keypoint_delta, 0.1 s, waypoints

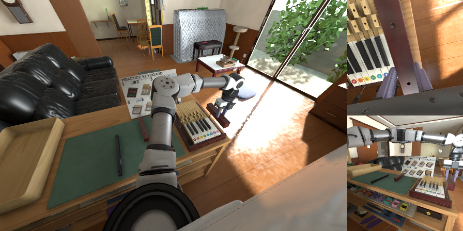R 289 507 499, 0 100 0, 93 0 36, 34. Base. Camera 661, 0 72 69, 100 0 0

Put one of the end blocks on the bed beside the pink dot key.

R500505500532500513468500488 B500500500
